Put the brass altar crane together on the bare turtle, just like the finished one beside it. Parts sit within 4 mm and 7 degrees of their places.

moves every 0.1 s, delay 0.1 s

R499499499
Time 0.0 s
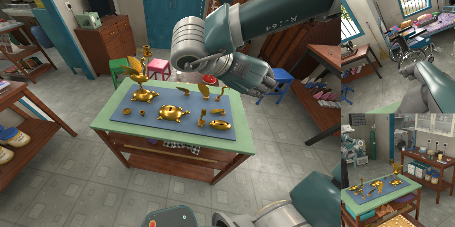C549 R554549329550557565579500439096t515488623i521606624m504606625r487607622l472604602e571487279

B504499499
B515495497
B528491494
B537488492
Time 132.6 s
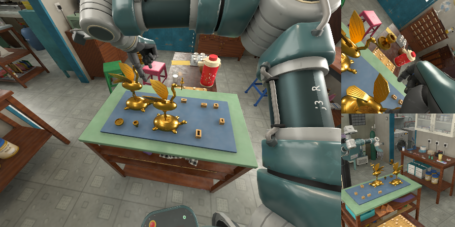C549 R475562353522598505514492599041t515508624i515585626m507543574r490540566l478540559e543514314

R438529476503496523500e476551518
R442523473501497525500e478552514
R448516473499498525500e480549510
R457510475497500523500e482544506
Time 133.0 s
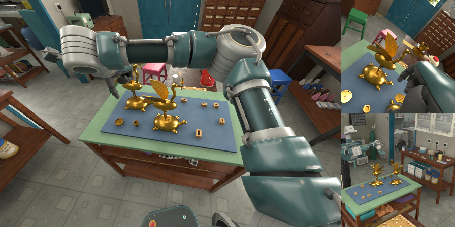C549 R451573346494599509511491599041t515508624i515585626m507543574r490540566l478540559e533535321

R466505479497501520500e486538503
R475502484497501516500e490529501
R484500489498501511500e493520500
R493500494
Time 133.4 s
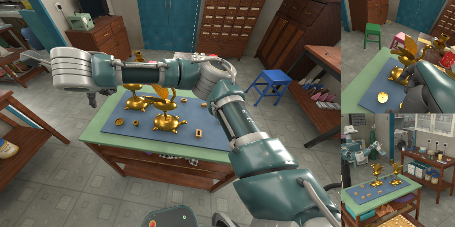C549 R432577336462592506513499599041t515508624i515585626m507543574r490540566l478540559e527550323

hold
R500500499500500500500
hold
hold
R500512504
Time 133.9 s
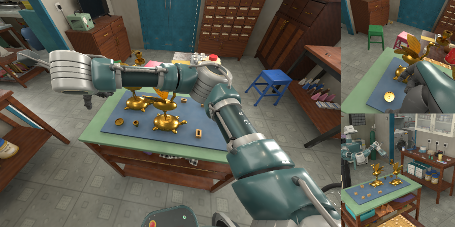C549 R430577335458590505514501599041t515508624i515585626m507543574r490540566l478540559e526553323

R501526510
R503538515
R503544517
R503547518e510525499
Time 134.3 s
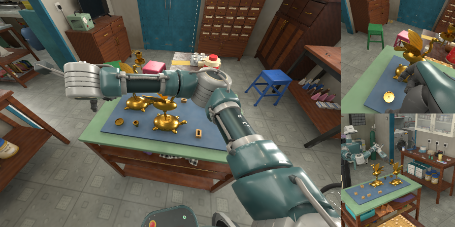C549 R431586339458591505514501599041t515508624i515585626m507543574r490540566l478540559e528558323

R503548518e510524498
R503548519e509525497
R503549519e508525496
R502547518e505522496
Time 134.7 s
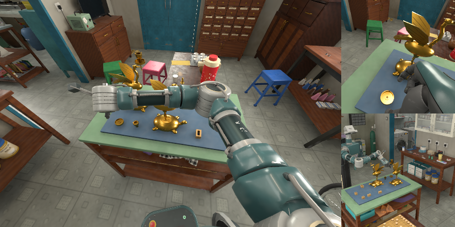C549 R432606347458591505514501599041t515508624i515585626m507543574r490540566l478540559e532569322

R501545516e502521495
R497538511e498519495
R494528505e494515495
R494514501e495508497
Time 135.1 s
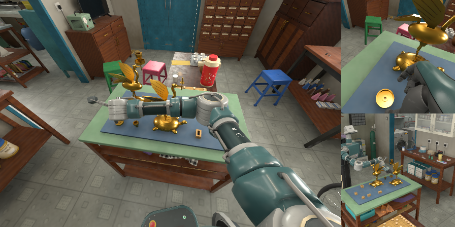C549 R433625354458591505514501599041t515508624i515585626m507543574r490540566l478540559e533578320

Re498502499
R499500499500500500500
hold
hold
R498505499
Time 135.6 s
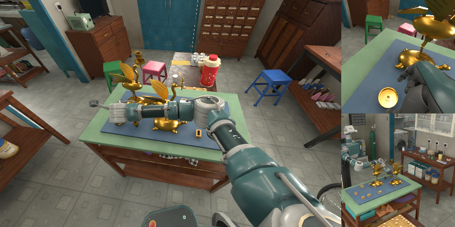C549 R431629354458590505514501599041t515508624i515585626m507543574r490540566l478540559e531580320

R495511499
R493515500
R492515500
R493514500
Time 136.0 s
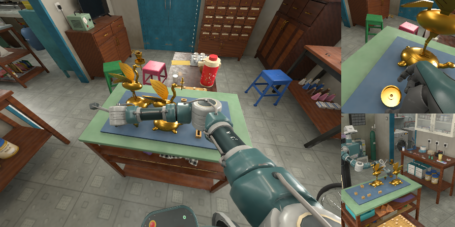C549 R430633354458590505514501599041t515508624i515585626m507543574r490540566l478540559e529582319

R494511499
hold
R499501499
hold
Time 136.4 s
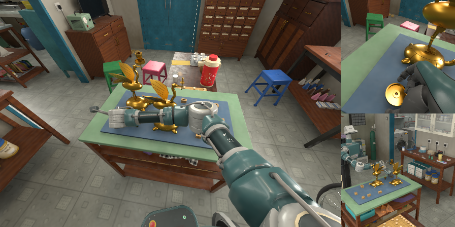C549 R428638354458590505514501599041t515508624i515585626m507543574r490540566l478540559e527584318

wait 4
R500499500
hold
hold
R500500499
Rt500502500i500498500
Rt500504500i500496500
Rt500504500
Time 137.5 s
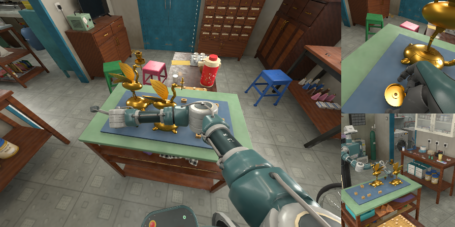C549 R428638355458590505514501599041t515509624i515585626m507543574r490540566l478540559e527584318

Rt500504500i500496500
Rt500504500i500496500
Ri500495500
Rt500503500i500495500
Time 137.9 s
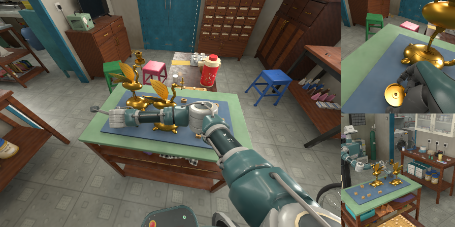C549 R428638355458590505514501599033t515513624i515580626m507543574r490540566l478540559e527585318

Rt500504500i500494500
Rt500504500i500494500
Rt500501500i500497500
Rt501506499i501493499m500500499r500500499l501500499
Rt501512498i501489497m500500497r500500497l501500497
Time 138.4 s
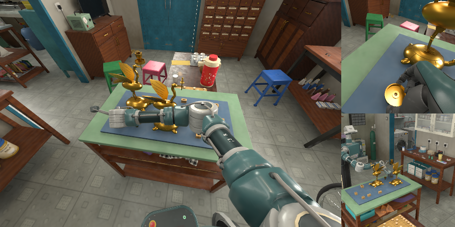C549 R428638355458590505514501599029t515515625i515575626m507543574r490540566l478540559e527585318

R500497499t501514498i501487497
R501486497t501515498i501486497m500500497r500500497e502490504
R503473495m500500497r500500497l501500498
R509463486m500500497l501500498
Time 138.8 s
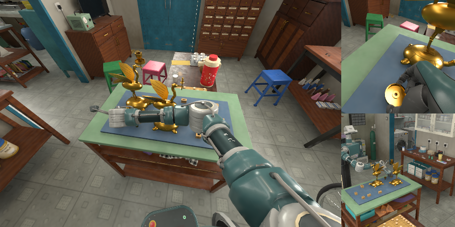C549 R428637355458590505514501599027t515516624i515574625m507543571r490540563l479540557e528583318

R515459477m500500497r500500497l500500498
R519458473m500500497r500500497l500500498e518480507
R519458474
R519458474t500514498m500500497r500501497l500501498
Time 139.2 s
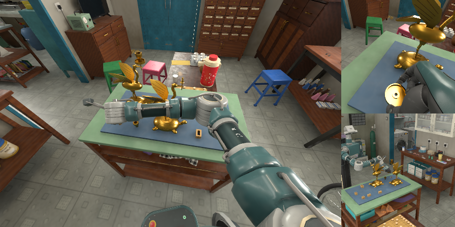C549 R433619347457590505514501599027t515516624i515574625m507543567r490540560l479540554e534576321

R520457475
R520457476e514478504
R521457477m500501498r500501499l500501499e512476503
R524457480e516477502
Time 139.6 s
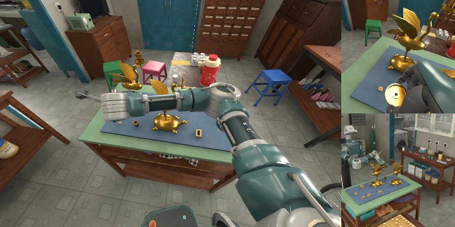C549 R442601337457590505514501599027t515516624i515574625m507543565r490541557l478541552e540568323

R528459485
R534462492m500501499r499501499l500501499
R538465500
R541470507
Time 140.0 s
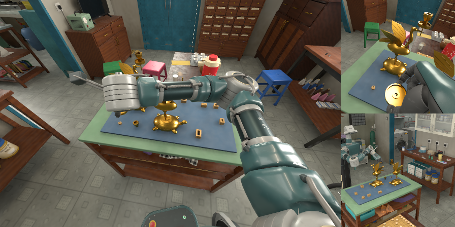C549 R454584331457590505514501599028t514516624i515574625m507544563r490542556l478542551e549559323

R542475513e546488490
R543478517
R543479519501500500500
R543480519
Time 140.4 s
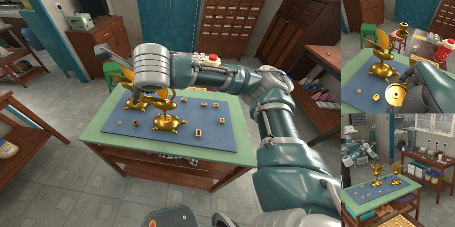C549 R472573336457590505514501599028t514516624i515574625m507545562r490542556l478542551e567554319

R543480519
R544480520
R544480520e537496476
R543481518e535495475
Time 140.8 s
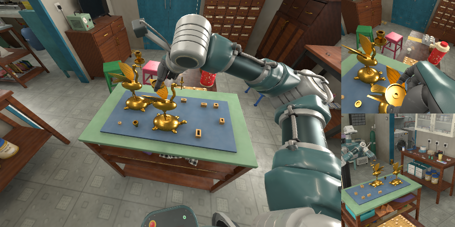C549 R490565345457590506514500599028t514516624i515574625m507545562r490542556l478542551e584553310

R541483515
R533493509
R523502503
R511505500
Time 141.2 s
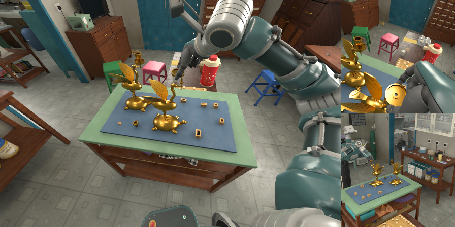C549 R507559351457590506514500599028t514516624i515574625m507545562r490542556l478542551e595552301

R503502499
hold
hold
hold
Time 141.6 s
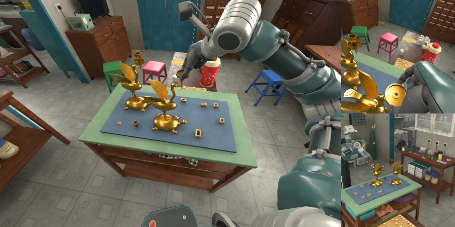C549 R511561351457590506514500599028t514516624i515574625m507545562r490542556l478542551e598554299

hold
R499499499500500499500
R498500500499500499500
R498502500
R498504499
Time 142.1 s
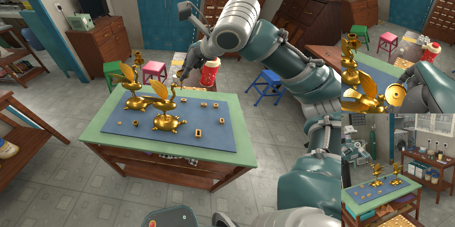C549 R510561352458591505514501599028t514516624i515574625m507545562r490542556l478542551e598553299

R499505498
R499506498
R499506499
R499505499
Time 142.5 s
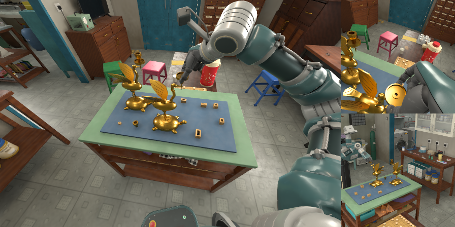C549 R510563352458591505514501599028t514516624i515574625m507545562r490542556l478542551e598554299

R499505499
R499506498
R499506498
R500505499
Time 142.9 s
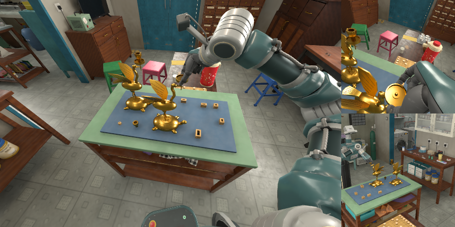C549 R510566351458591505514501599028t514516624i515574625m507545562r490542556l478542551e598555298

R500505499
R499505499
hold
hold
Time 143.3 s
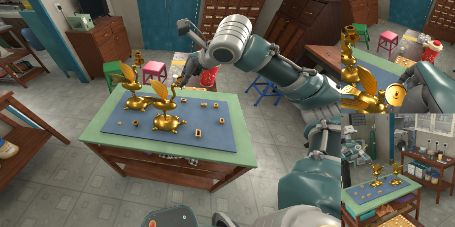C549 R510568352458591505514501599028t514516624i515574625m507545562r490542556l478542551e599556298

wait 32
Rt501511499i501490499r500501500
Rt500504500i500497500
Rt500499500i500501500r500499500
Rt500498500i500501500r500499500
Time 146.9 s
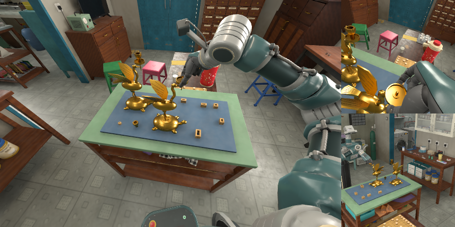C549 R510568352458591505514501599029t515516624i515574625m507545562r490543556l478542551e599556298

Rt500498500i500502500
Rt500498500i500502500
R499500498t500495500i500506500m500499502r500500501l500499501
Rt500491500i500511500m500499506r500499504l501497503
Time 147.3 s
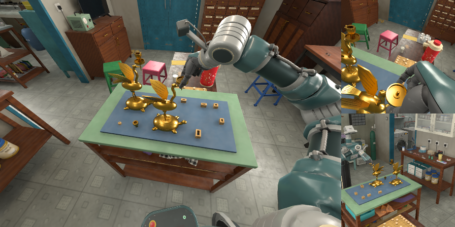C549 R510568352458591505514501599033t514514625i515577625m507545562r490542556l478542551e599557298

Rt500493500m500500507r500499507l500499503
Rm500500506l501498505
Rt501499500m500500506r500500504l500500504
Rr500499503l501500502
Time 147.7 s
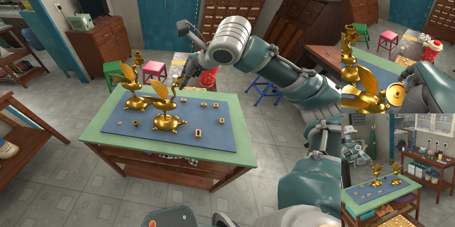C549 R510568352458591505514501599045t514506625i515587625m507544570r490541562l478540555e599557298

Rm500499503r500500502l500500502
Rr500500502
Rm500500501r500500502l500500502
hold
R499498499l501500501
R502492498
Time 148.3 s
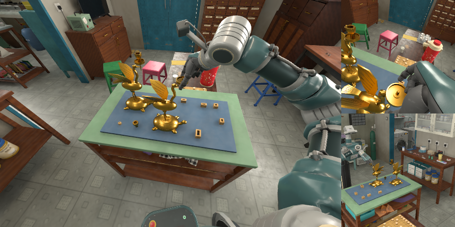C549 R510568352458591505514501599045t515506625i515587625m507544574r490540566l478540559e599557298

R506485498
R508481498l500499501
R507481498
R504487498
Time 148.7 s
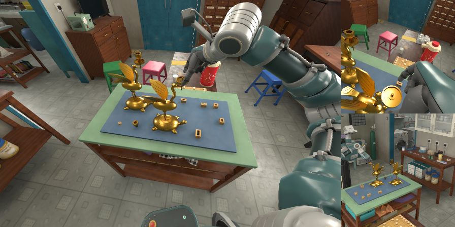C549 R513562351458591505514501599045t515506625i515587625m507544574r490540566l479539559e600555297

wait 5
R498500498
hold
hold
hold
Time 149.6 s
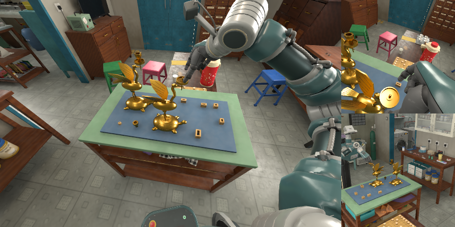C549 R514560351458591505514501599045t515506625i515587625m507544574r490540566l478539560e600554297

R498499498500499499500
R493499498500497498500
R484498498501493497500e493496507
R474498497503489495500e486494513
R464496495504484492500e479492519
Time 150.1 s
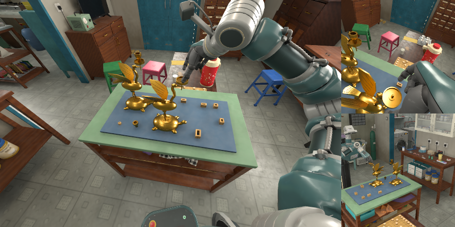C549 R511560351460592503509500600045t515506625i515587625m507544574r490540566l478539560e598553299

R454496492506480490500e470490524
R447495488507477488500e464487526
R442495484509474486500e458484526
R439495480510472484500e455480524
